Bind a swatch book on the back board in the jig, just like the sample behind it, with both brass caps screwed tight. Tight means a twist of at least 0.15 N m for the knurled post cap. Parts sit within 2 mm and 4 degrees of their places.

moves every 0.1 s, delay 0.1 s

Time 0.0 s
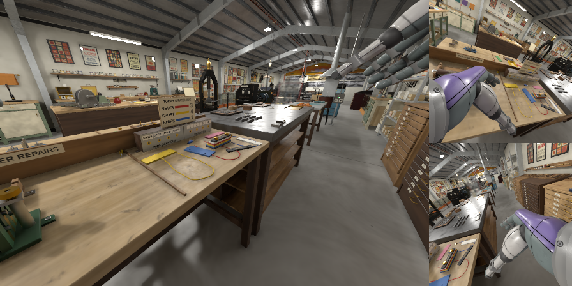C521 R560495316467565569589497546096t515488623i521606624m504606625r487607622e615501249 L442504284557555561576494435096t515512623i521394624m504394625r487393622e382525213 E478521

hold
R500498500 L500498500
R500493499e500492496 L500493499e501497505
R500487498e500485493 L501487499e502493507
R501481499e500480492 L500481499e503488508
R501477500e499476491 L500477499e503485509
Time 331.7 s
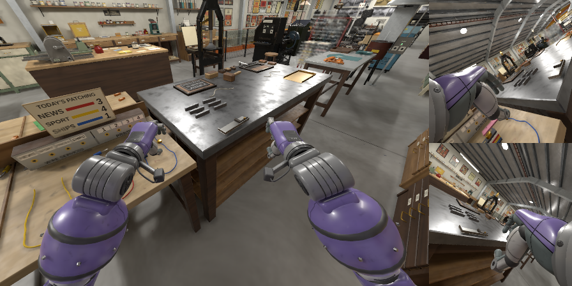C542 R543577338499579562499438579028t516517607i516576608m506543574r490540566e583599238 L455577337501578562500562422046t515484625i524423626m506423626r490460566e425605240 E500542

B543477580
B542478578
B541478576
B539479574
B537480571
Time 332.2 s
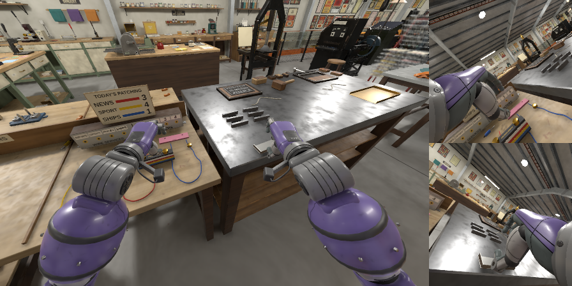C542 R543577338499579562499438579028t516517607i516576608m506543574r490540566e584599239 L455577337501578562500562422046t515484625i524423626m506423626r490460566e426605240 E500542

B535481567
B532482561
B531482558
B528484553
B524486547
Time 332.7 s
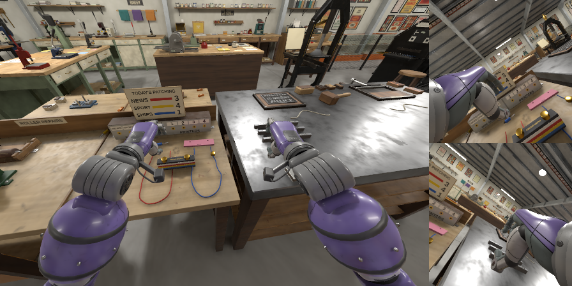C542 R543577338499579562499438579028t516517607i516576608m506543574r490540566e584599240 L455577337501579562500562421046t515484625i524423626m506423626r490460566e426605240 E500542

B521488541
B519489536
B515491529
B512493523
B508495516
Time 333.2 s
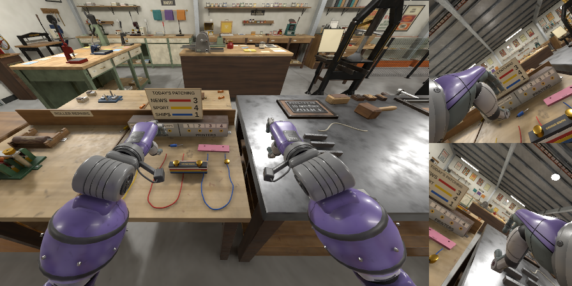C542 R543577338499579562499438579028t516517607i516576608m506543574r490540566e584599242 L455577337501579562500562421046t515484625i524423626m506423626r490460566e426605240 E500542

B505497509
hold
hold
hold
hold
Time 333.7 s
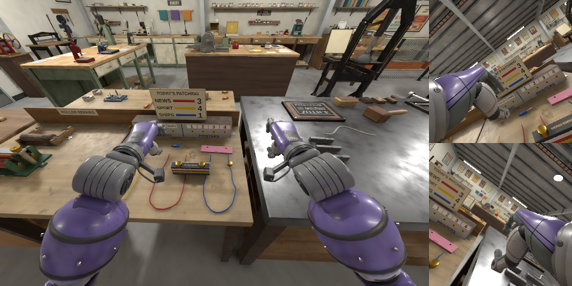C542 R543577338499579562499438579028t516517607i516576608m506543574r490540566e584599244 L455577337501579562500562421046t515484625i524423626m506423626r490460566e426605241 E500542

hold
R511501499500499500500 L510503502498503500500t500498500i500502500m500502500
R523501498500497500500 L521506505495507500500m500501500
R535501497500494500500 L533509508492511501500t501492499i499505499m500504499r500500499
R543501496500492500500 L540512510489515502500t500497500i500503500m500503500r500501500
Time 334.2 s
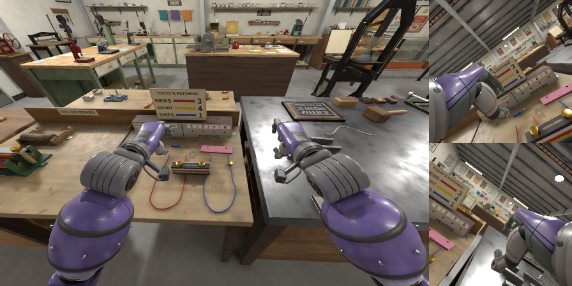C542 R549577337497579562497438579028t516517607i516576608m506543574r490540566e589597240 L462579339505582558494558419043t515482625i524425626m506424626r490460566e427605243 E500542

R547501495500491500500 L544513510486519503500t500495499i500503499m500503499r500500499
R549501495500490500500 L545512511485521503500t501488498i500507499m500506499r500499498
R550501496500489500500 L546512511485522505500t500501500i501500500m500501500r500500501
R547501496500490500500 L545512511485522506500t500504501i500498501m500499501r500500501
R536500497500492500500e524449484 L535509508489517505500
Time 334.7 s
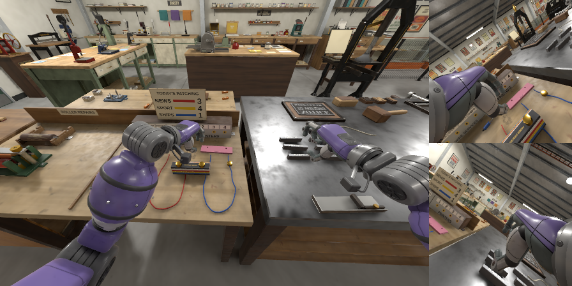C542 R575578335486579560482439577028t516517607i516576608m506543574r490540566e614574222 L486587344514594530459533415030t515474624i524430625m506429625r490460565e431598262 E500542

R523500498500495501500e513466492 L523506505493511504500
R518500498500496501500e509473495 L518505504495509503500
R517500498500496500500e508474497 L517505505495508503500
R519501499500496500500e506478498 L518505505495508503500e507489516
R524501499499497500500e500499496 L523507505495510504500e503482520
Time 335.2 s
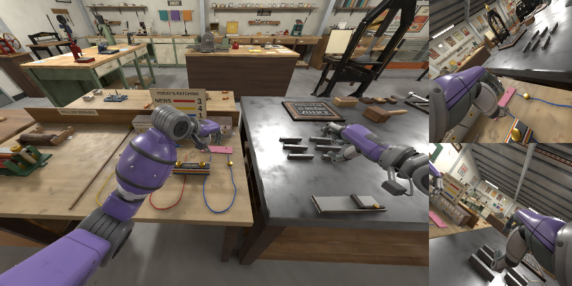C542 R588578334480579558474438574028t516517607i516576608m506543574r490540566e623552217 L499590346511598514440518422036t515479625i524428626m506428626r490460566e438591275 E500542

R529500498500496500500e493523495 L529510506494512506500e504475524
R530500497500494500500e490533498 L531513507493512506500e508472526
R526501497500495500500e492525502 L529522507494511506500e510478520
R521501498500496500500e495514503 L525531506495510505500
R512500499 L515530503497506502500
